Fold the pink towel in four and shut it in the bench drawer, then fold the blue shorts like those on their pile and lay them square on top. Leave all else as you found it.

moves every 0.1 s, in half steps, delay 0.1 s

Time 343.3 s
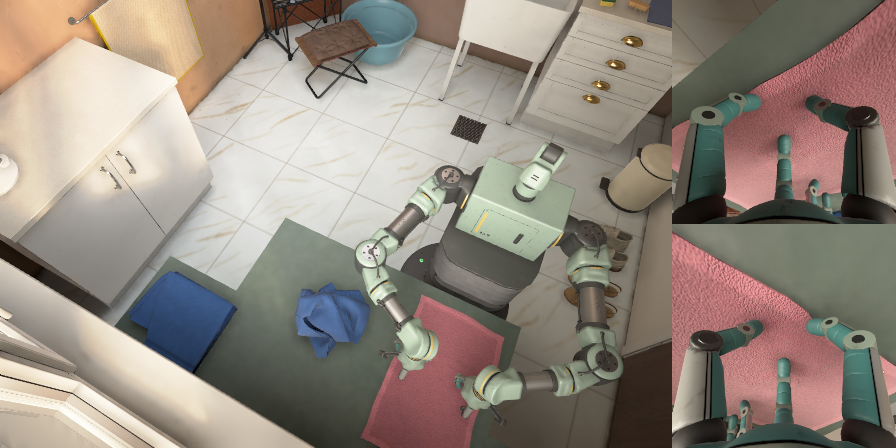C561 R557844315500600500548500588056t500465647i532518647m469518647e527784379 L602844289500600500452500412059t500535647i533481647m467481647e671782301

Rt500505500i494497500m505497500 Lt500494500i495503500m505503500
Rt500506500m506497500 Lt500494500i499500500
Ri494497499m506497499 Lt500494499m505503499
Rt500506500i494497499m506496499 Lt500493499m501500499
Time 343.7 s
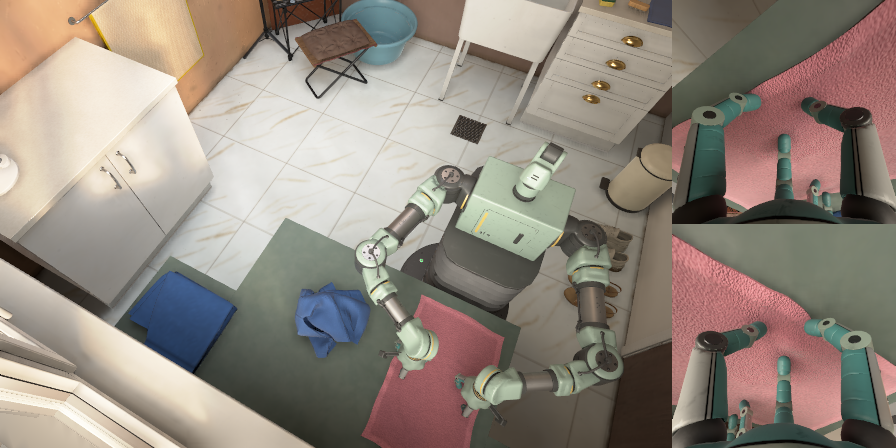C561 R557844315500600500548500588048t500471647i529517647m472516648e527784379 L602844289500600500452500412055t500529647i534481647m467481647e671782301

Rt500506500i494497499m506496499 Lt500494499
Rt500506499 Lt500495500
Rt500507499i495497499m505497499 Lt500495500
Rt500506500i495497500m505497500 Lt500495500m500500501
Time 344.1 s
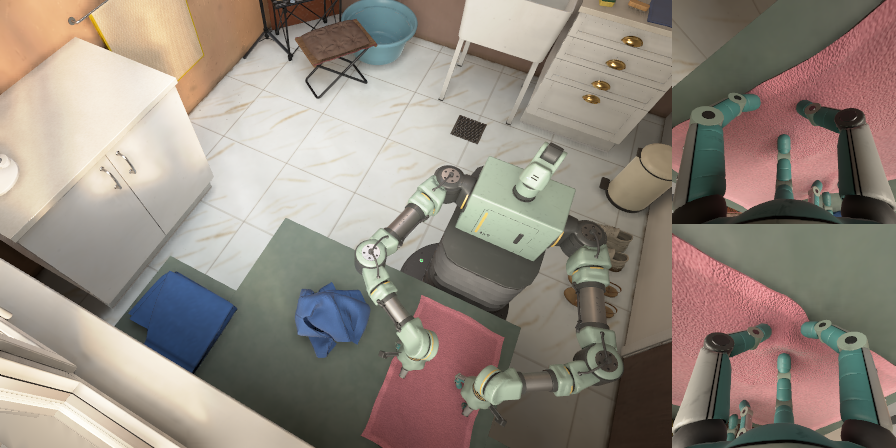C561 R557844315500600500548500588039t500476647i526515647m475515647e527784379 L602844289500600500452500412052t500525647i534481647m467481646e671782301

Rt500505500i495497500 Lt500494499
Rt500505500i495497500m505497500 Lt500493499
Rt500506499i494497499m507496499
Rt500506499i494496499m503498498 Lt500495500
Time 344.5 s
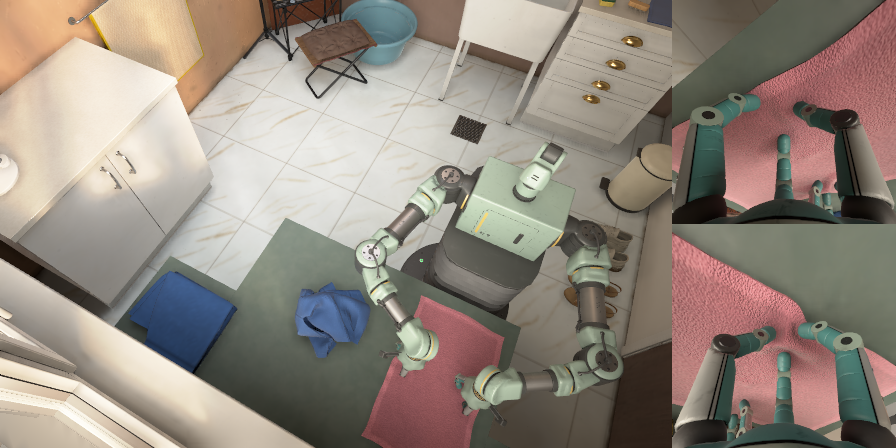C561 R558844315500600500548500588032t500481647i523513647m477514648e527784379 L602844289500600500452500412049t500520647i533480647m467481647e671782301

Rt500506499i494497499 Lt500495500
Rt500505500i495497500m502499499 Lt500494500
Rt500504500i495497499m501499499 Lt500493499m500500499
Rt500505500i494496499 Lt500492497i491505498m509506498
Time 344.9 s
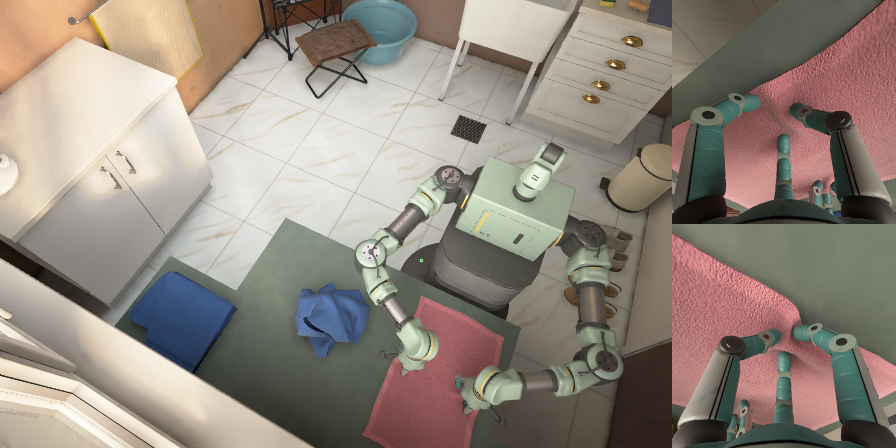C561 R557844315500600500548500588024t500489647i519511647m477513647e527784379 L602844288500600500452500412046t500516648i533480647m467480647e671782301

Rt500505500i494496499 Lt500482490i476514491m524514491
Rt500505500i494496499m501500500 Lt500475482i464521481m536521481
Rt500506500 Lt500476483i466520479m534520479
Rt500506499i499499499 Lt500483489i478514486m522513486
